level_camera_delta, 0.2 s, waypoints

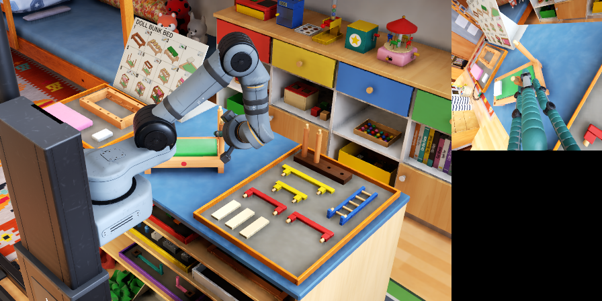R -3 956 1545, -32 50 80, 93 0 36, 26. Base. Camera 1106, 0 55 83, 100 -1 0

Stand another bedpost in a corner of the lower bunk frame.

R499501500500500500491 B500500500
